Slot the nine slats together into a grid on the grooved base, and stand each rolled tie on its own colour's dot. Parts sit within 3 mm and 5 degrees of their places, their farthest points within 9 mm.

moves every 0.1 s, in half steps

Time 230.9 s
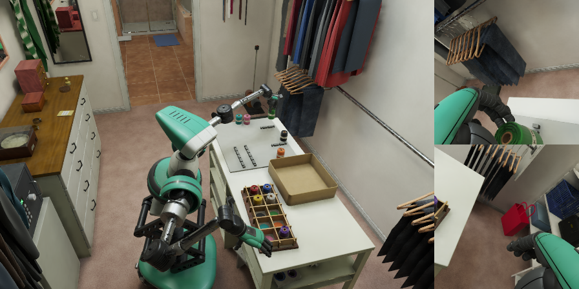C536 R533749423500600501600500499096t515488623i521606624m504606625r487607622l472604602e445756422 L597772717500600501441500420035t515480625i524430625m506429625r491460565l479461558e511741655

B504483500
hold
hold
hold
hold
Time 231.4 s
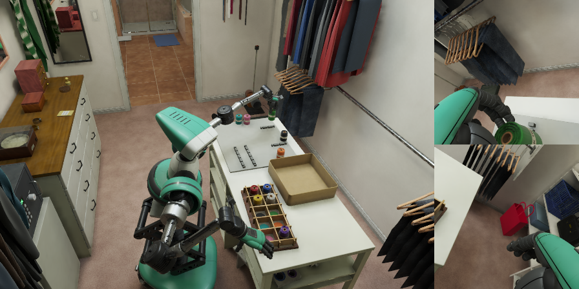C536 R533748423500600500600500499096t515488623i521606624m504606625r487607622l472604602e446756418 L597773716500600500441500419035t515480625i524430625m506429625r491460565l479461558e512741651

hold
hold
hold
hold
hold
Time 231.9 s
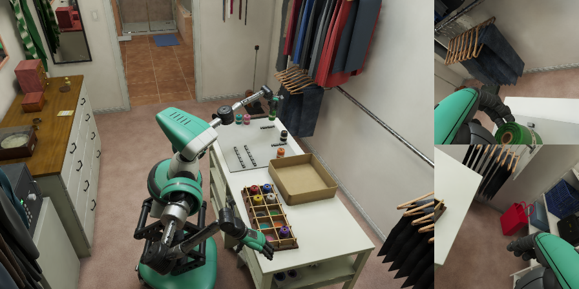C536 R534749422500600500600500499096t515488623i521606624m504606625r487607622l472604602e446756417 L597772715500600500441500420035t515480625i524430625m506429625r491460565l479461558e512741650

hold
L498490483500502500500
L496484466500504500500
L490484441500508500500
L489488419500512500500
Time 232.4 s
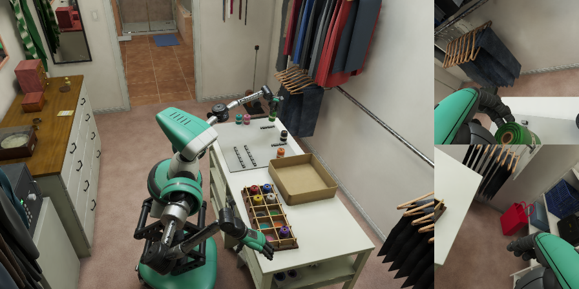C536 R534749422500600500600500499096t515488623i521606624m504606625r487607622l472604602e446756417 L596770706500600501437501422035t515480625i524430625m506429625r490460565l479461558e504742658

L487492399500514500500
L488492387499516501500
L487496383499518501500e464504519
L487496383497520500500e472498514
L485498384497522500500
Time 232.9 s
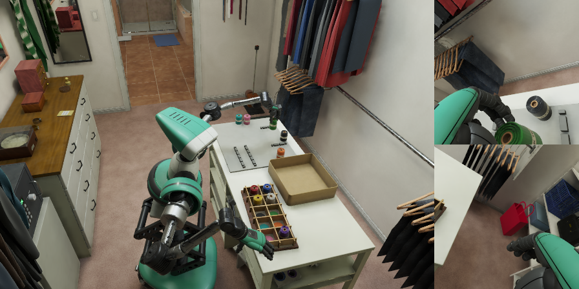C536 R534749422500600500600500499096t515488623i521606624m504606625r487607622l472604602e446756417 L593768678501600501426501432035t515480625i524430625m506429625r491460565l479461558e492744665

L485500384499522501500
L488500382499522501500
L488500382497522503500
L487498383499524501500
L487498383499526501500
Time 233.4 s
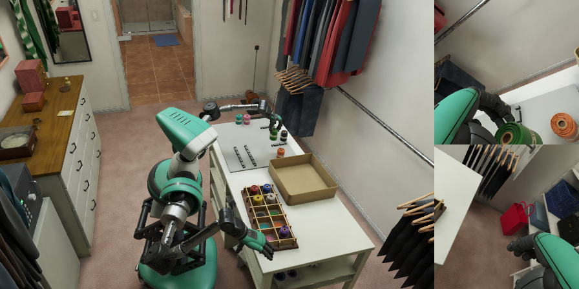C536 R534749422500600500600500499096t515488623i521606624m504606625r487607622l472604602e446756417 L589769648501600501414501448035t515480625i524430625m506429625r491460565l479461558e491744666

L487498383499526501500e513490491
L488500385499524501500e521486487
L488498385499524501500e524484484
L488500385499526501500e528482480
L486498386500526500500
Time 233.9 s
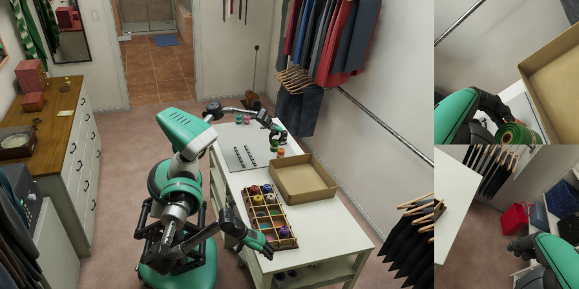C536 R534749422500600500600500499096t515488623i521606624m504606625r487607622l472604602e446756417 L586769618500600501405500469035t515480625i524430625m506429625r490460565l479461558e496741663

L486498386500526500500
L485498384497526500500
L486500386497526500500
L486500386500524500500e539478462
L486500386500524500500
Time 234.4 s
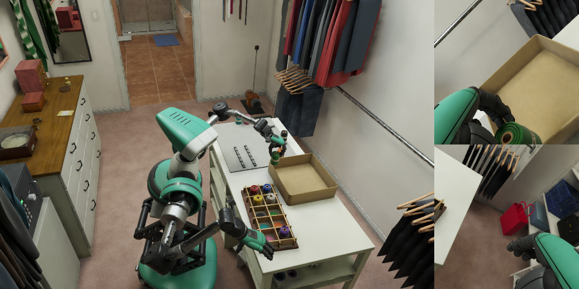C536 R534749422500600500600500499096t515488623i521606624m504606625r487607622l472604602e446756417 L583769588500600501400500491035t515480625i524430625m506429625r491460565l479461558e506737655

L485498384500524500500
L486498386499524501500
L486498386499522501500e546486440
L488500385499522499500e542482436
L488500385499522499500e539484433
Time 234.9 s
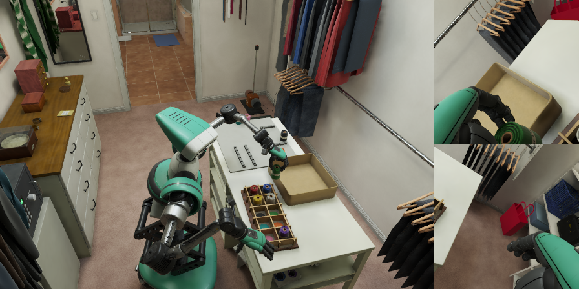C536 R534749422500600500600500499096t515488623i521606624m504606625r487607622l472604602e446756417 L579769558500600501401500512035t515480625i524430625m506429625r491460565l479461558e518733640

L486504386499522499500e536490433
L486510386499520499500e537496424
L486518389500518500500e534500421
L487530396499518501500e531508427
L490536405497516500500e522506435
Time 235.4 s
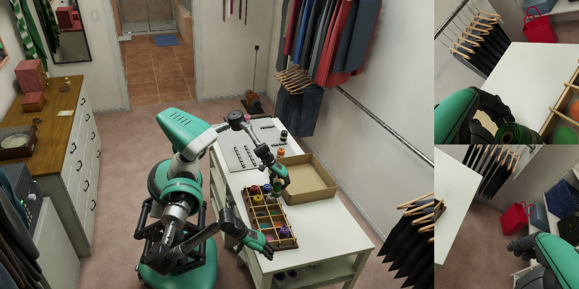C536 R534749421500600500600500499096t515488623i521606624m504606625r487607622l472604602e446756417 L576774529500600500404499529035t515480625i524430625m506429625r491460565l479461558e527732620

L490546429499512499500e517512447
L493550453499508499500
L497542476499506499500
L500536492500504500500
L500524497500504500500
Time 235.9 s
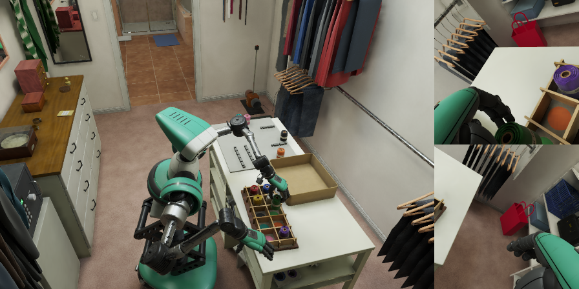C536 R534749422500600500600500499096t515488623i521606624m504606625r487607622l472604602e446756417 L575785520500600500406500535035t515480625i524430625m506429625r491460565l479461558e530736612

L499518499
L497512500
L499510501
hold
hold
